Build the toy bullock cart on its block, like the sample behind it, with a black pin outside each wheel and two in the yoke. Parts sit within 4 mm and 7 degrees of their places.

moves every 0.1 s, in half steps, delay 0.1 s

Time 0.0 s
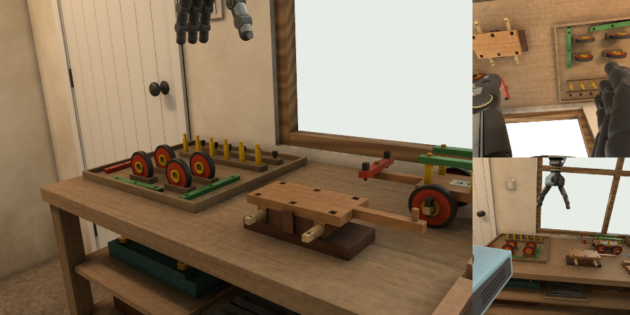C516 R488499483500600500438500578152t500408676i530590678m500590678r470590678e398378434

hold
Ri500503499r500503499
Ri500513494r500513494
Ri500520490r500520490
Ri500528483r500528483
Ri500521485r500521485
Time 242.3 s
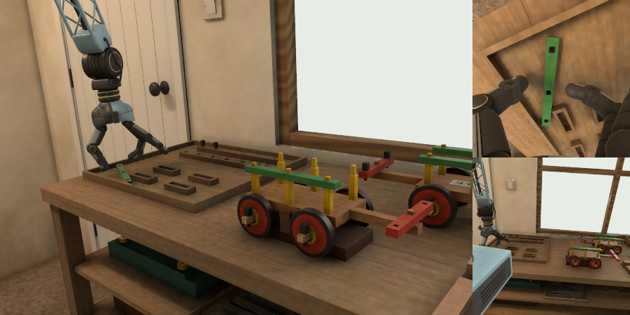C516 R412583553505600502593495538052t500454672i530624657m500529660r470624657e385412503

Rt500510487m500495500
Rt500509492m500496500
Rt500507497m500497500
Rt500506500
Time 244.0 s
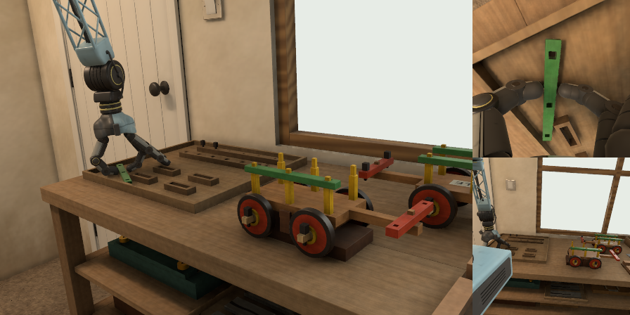C516 R412591553505600502593495536021t500477657i530625657m500521660r470624658e386418508

R500500500t500504500m500495500
Rt500500499m500497498r500500499
Rt500504498i500496503m500492495r500497502
Rt500507496i500492507m500486492r500494505
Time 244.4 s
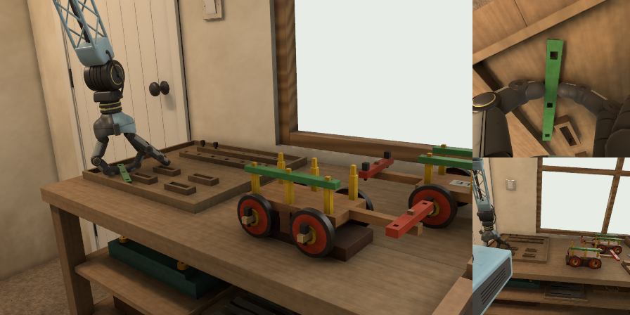C516 R412591554505600502593495535015t500480658i530625657m500518661r470623658e386418508

Rt500508496r500493506
Rt500509496i500492506m500486494r500492506
Ri500492506r500491506
Ri500492506r500491507
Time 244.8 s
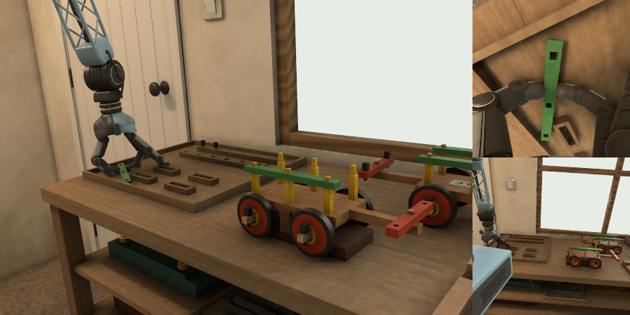C516 R412591554505600502593494536013t500480657i530617664m500516659r470618663e386418508

R499500498t500509495i500492505r500492506
hold
hold
Ri500493504r500492506
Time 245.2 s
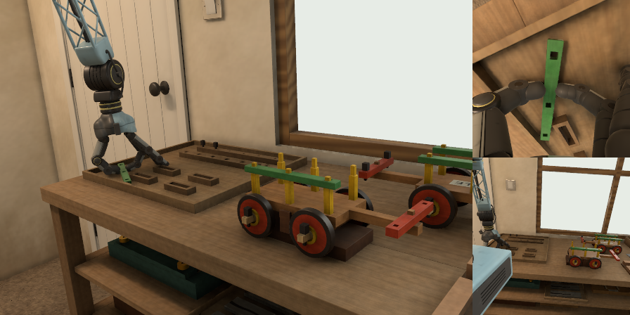C516 R412591554506600502593494536013t500480657i530608670m500516660r470617664e385418508

R496500497i500492505
R496488497
R496474497
R499460498
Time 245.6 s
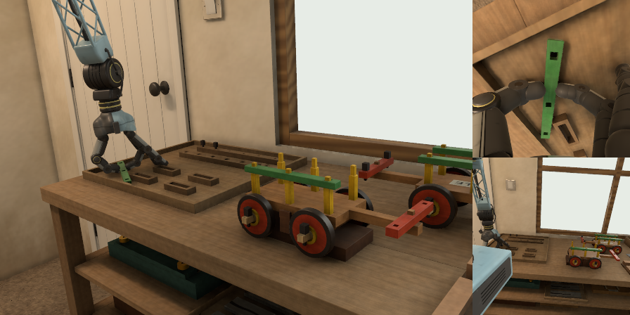C516 R412589554506600502593494536013t500480657i530602673m500516660r470614666e385417507

R503452496
R514446488
R529444475500498500500
R554444454500494500500
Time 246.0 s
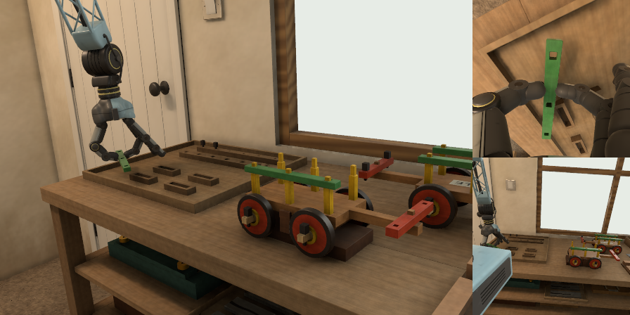C516 R413579552505600502593494536013t500480657i530600674m500516660r470609670e384410502

R572448437499492503500
R586454425499492503500
R593458421498492501500
R594462418498490501500e559474421
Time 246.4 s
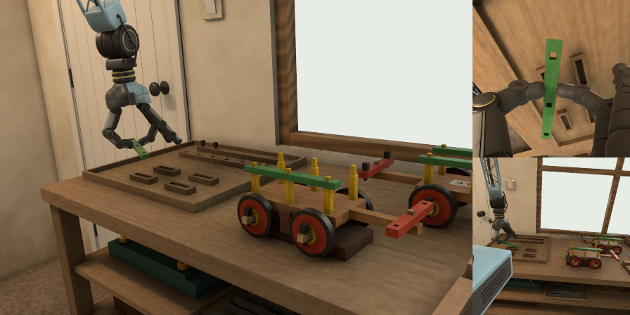C516 R429569539505600502591495541013t500480657i530600674m500516660r470609670e393401489

R596466417498490501500e561480420
R598468418500490500500
R598472416500490500500
R596474417498488501500
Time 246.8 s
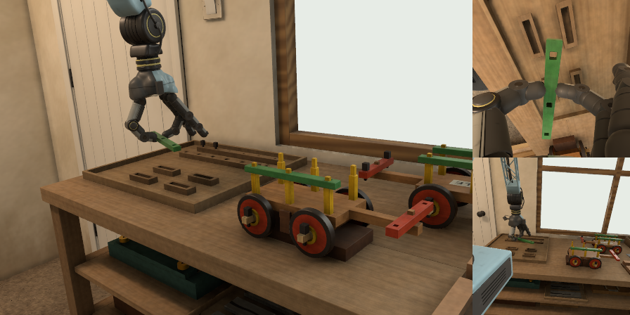C516 R449561521504600502588495548013t500480657i530600674m500516660r470609670e404397472

R598476416498490501500t500510496m500486493r500499501
R598476416498490501500
R598478416500490500500
R598480416500488500500
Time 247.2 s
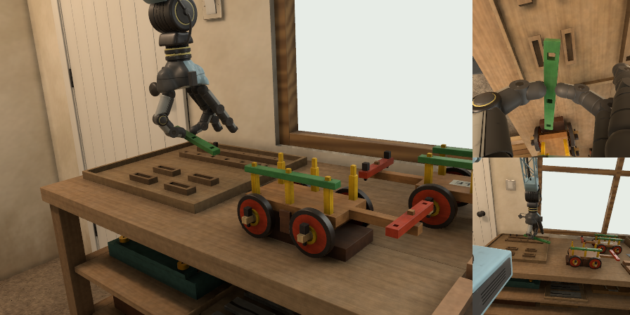C516 R469556504503600502584496555011t500481658i530600674m500516660r470608671e414395457

R598482416500488500500
R599484415500490500500
R598484413498490501500
R598486413498490501500
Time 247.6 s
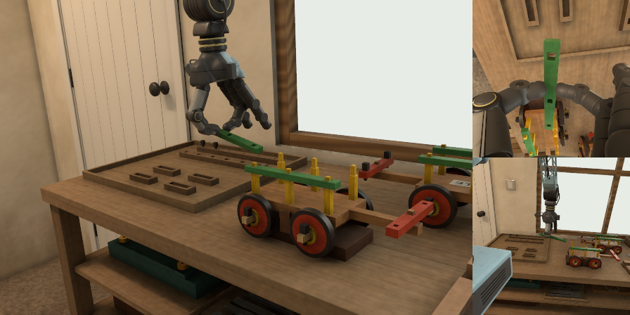C516 R490553486502600502579497561011t500481658i530600674m500516660r470608671e423397443

R598488416499490498500
R598492416499492498500
R596494417500492500500
R590500423500492500500
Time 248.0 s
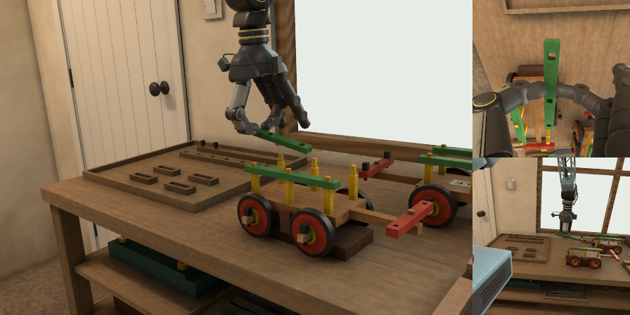C516 R510550468502600502574497567011t500481658i530600674m500516660r470608671e432401432

R580504430500492500500
R564510446e534534463
R549518457499498498500
R529524475
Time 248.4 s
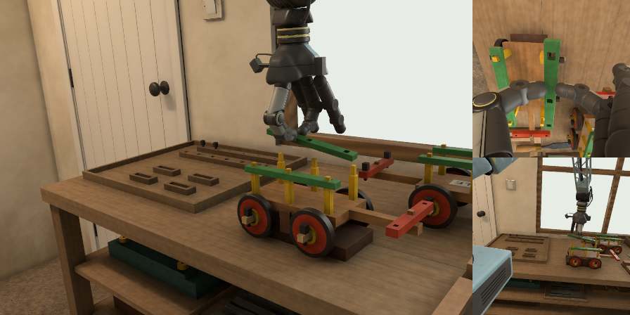C516 R526552455501600502571498570011t500481658i530600674m500516660r470608671e440409422

R513526490
R502516499
hold
hold
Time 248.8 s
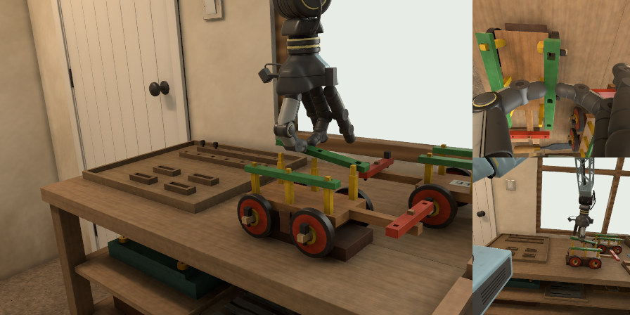C516 R528556452502600502571498570011t500481658i530600674m500516660r470608671e444413421

hold
R499500503499498498500
R497498504490500490500
R496496505480504481500
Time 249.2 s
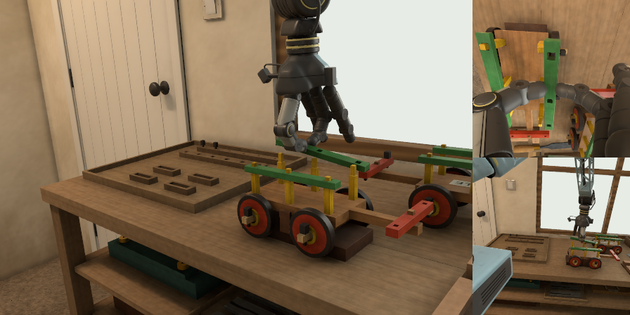C516 R528556452503600501571497571011t500481658i530600674m500516660r470608671e443413421

R493496504483504482500
R492498498
R493500488
R494500490
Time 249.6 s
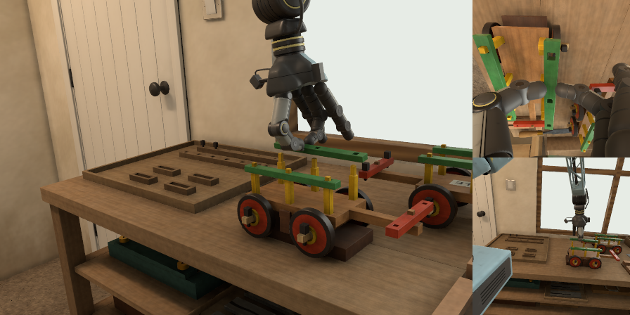C516 R527556452512599492572497569011t500481658i530600674m500516660r470608671e439409430

R493500495
R492500493
R493502492
R494504494
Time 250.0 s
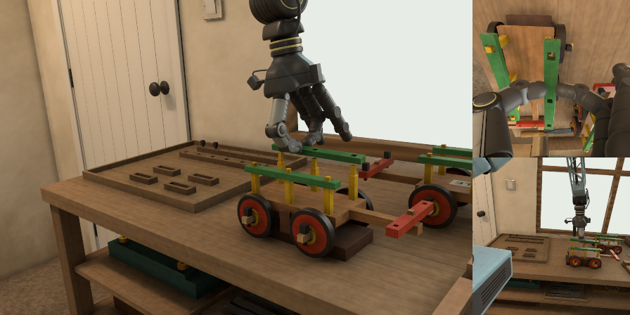C516 R526556450512599492572497569011t500481658i530600674m500516660r470608671e438408430

R496508497
R497510499
R497512499
R500510500
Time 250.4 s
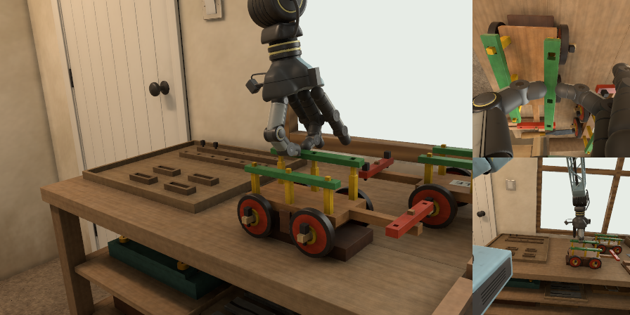C516 R525557450512599492572497569011t500481658i530600674m500516660r470608671e438408430

R500512500
R500510500
R498510501
R500510500
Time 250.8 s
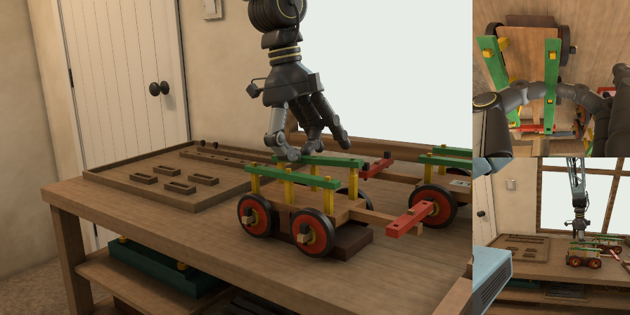C516 R525560450512599492572497569011t500481658i530600674m500516660r470608671e439409430

R500508500
R500500500
hold
hold
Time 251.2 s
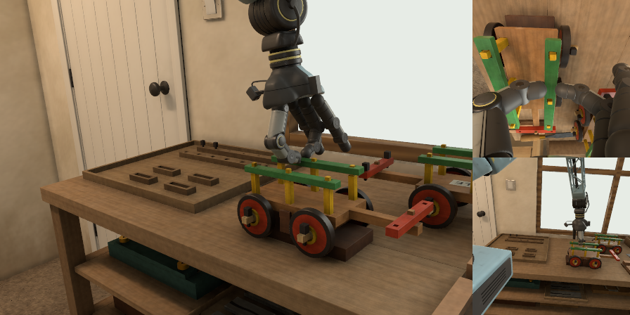C516 R525560450512599492572497570011t500481658i530600674m500516660r470608671e440410430

hold
hold
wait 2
R500502500
R500506500
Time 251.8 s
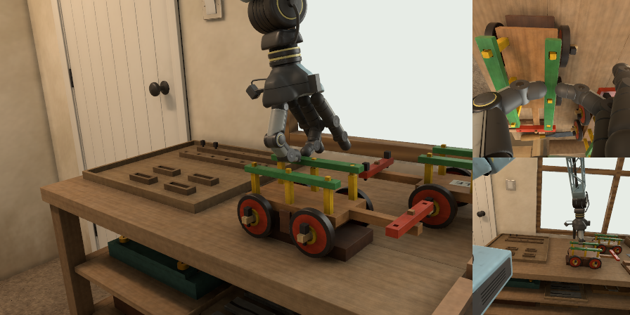C516 R525560450512599492572497569011t500481658i530600674m500516660r470608671e440410430

hold
hold
R500500500
hold
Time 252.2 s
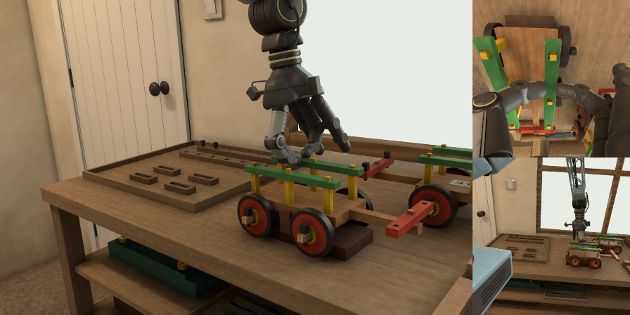C516 R525561450512599492572497569011t500481658i530600674m500516660r470608671e440410430

Rt500509494
Rt500505498m500493497
Rt500499500m500499500
Rm500501500
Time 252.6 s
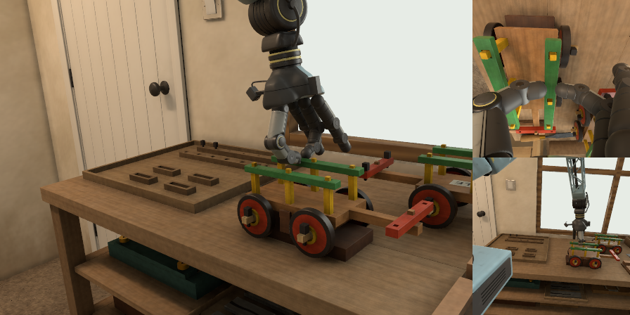C516 R525561450512599492572497570011t500481658i530600674m500516660r470608671e440410430

hold
R498500501t500498500m500502500
Rt500496500i500511493m500505500r500508495
Rt500495500i500514491m500506500r500512491
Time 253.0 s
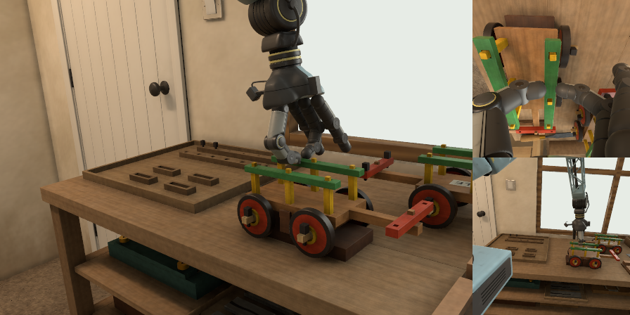C516 R525561450512599492572497569013t500480658i530600674m500517660r470608671e440410430

Ri500514491r500511491
Ri500513490r500509493
Ri500510492r500509492
Ri500505496r500509492
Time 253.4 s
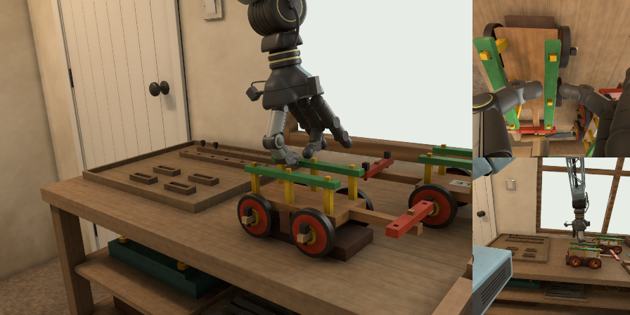C516 R525561450512599492572497569023t500476658i530617664m500522661r470617664e440410430

Ri500505496r500505496
Ri500504496r500505496
Ri500503497
Ri500503497
